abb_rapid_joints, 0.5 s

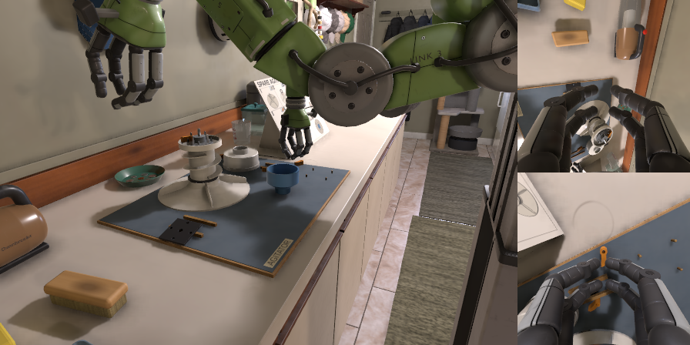R joints 16 -27 65 66 132 132 -39, 429 -298 964, 0 0 -100, -90 43 0, 6, tips 18 -12 145, 18 10 144, -18 10 144, -18 -10 144. L joints 17 -33 96 75 130 145 -70, 491 288 1233, 47 0 -88, 88 0 47, 16, tips 19 16 146, 18 -16 146, -18 -16 146, -18 16 146. Torso joints 848. Base. Camera 50 659 1299, 44 -82 -36, -89 -46 -3
T_ROB_R: MoveAbsJ [16.2,-26.7,65.3,65.9,131.9,131.8,-38.9], vmax, fine, tool0;
T_ROB_R: g_MoveTo 5.7;
T_ROB_R: Set_thumb [18.1,-11.9,144.6];
T_ROB_R: Set_index [18.4,9.8,144.0];
T_ROB_R: Set_middle [-18.4,10.1,143.9];
T_ROB_R: Set_ring [-18.4,-9.9,143.9];
T_ROB_L: MoveAbsJ [17.1,-32.7,96.3,75.1,130.4,145.2,-70.0], vmax, fine, tool0;
T_ROB_L: g_MoveTo 16.4;
T_ROB_L: Set_thumb [18.9,16.4,146.4];
T_ROB_L: Set_index [18.4,-16.0,146.2];
T_ROB_L: Set_middle [-18.4,-16.5,146.4];
T_ROB_L: Set_ring [-18.4,16.0,146.5];
Set_torso [847.5];
Set_base [0.0,0.0,0.0];

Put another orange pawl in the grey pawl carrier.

T_ROB_R: MoveAbsJ [16.1,-25.5,60.9,66.4,135.0,127.0,-35.8], vmax, fine, tool0;
T_ROB_R: g_MoveTo 15.0;
T_ROB_R: Set_thumb [18.1,-15.0,146.8];
T_ROB_R: Set_index [18.4,15.3,146.3];
T_ROB_R: Set_middle [-18.4,15.5,146.3];
T_ROB_R: Set_ring [-18.4,-15.4,146.3];
T_ROB_L: g_MoveTo 17.0;
T_ROB_L: Set_thumb [18.9,15.8,146.4];
T_ROB_L: Set_index [18.4,-15.9,146.2];
T_ROB_L: Set_middle [-18.4,-16.8,146.3];
T_ROB_L: Set_ring [-18.4,16.3,146.5];
Set_base [0.1,0.0,0.0];
